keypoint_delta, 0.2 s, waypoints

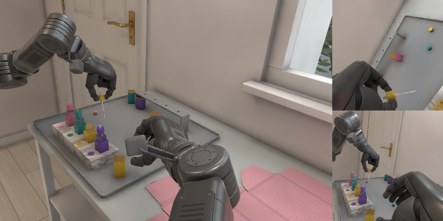R -40 314 460, -54 70 47, 10 -50 86, 36, tips 15 21 124, 21 72 125, 4 72 125, -12 73 122, -28 75 109. L -172 324 730, -14 96 26, -88 0 -48, 5, tips 16 -34 124, 15 -62 125, 7 -45 63, -10 -43 56, -22 -42 51. Base. Camera 472, 2 44 90, 100 -5 0

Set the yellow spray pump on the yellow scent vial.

R500500499499503498501498506t500500500i500500500m500499499r500500500l500500500 L498494464496486537489486529t501485495i503516495m500500500r500500500l501501501 B500500500
